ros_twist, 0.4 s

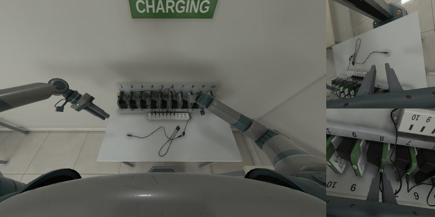R 683 -237 135, 70 -1 -71, 1 100 0, 7. L 457 353 219, -15 -55 -82, 0 83 -55, 28. Base. Head 0 56. Camera 126 1 804, 56 0 -83, 0 -100 0

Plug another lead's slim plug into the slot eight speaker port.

right_twist: {linear: {x: 0.000, y: 0.000, z: -0.018}, angular: {x: 0.00, y: 0.00, z: 0.00}}
right_gripper: {position: 0.000}
left_twist: {linear: {x: -0.001, y: 0.000, z: 0.000}, angular: {x: 0.00, y: 0.00, z: 0.00}}
left_gripper: {position: 0.028}
cmd_vel: {linear: {x: 0.000, y: 0.000}, angular: {z: 0.000}}
head: {pan: 0.00, tilt: 0.00}
